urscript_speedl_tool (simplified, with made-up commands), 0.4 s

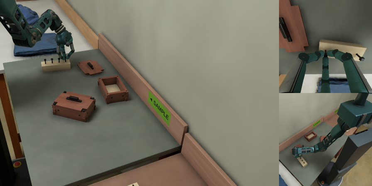R -379 789 1482, 0 100 1, -100 0 6, 9, tips 0 -13 152, 12 7 152, -10 6 151. Base. Camera 860, 4 56 82, 100 -7 0

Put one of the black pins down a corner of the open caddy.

speedl(in_tool([0.000, -0.001, -0.043, 0.00, 0.00, 0.00]), a=5)
rq_move(255)
set_thumb([0.000, 0.000, 0.000])
set_index([0.000, 0.000, 0.000])
set_middle([0.000, 0.000, 0.000])
set_base([0.000, 0.000, 0.000])
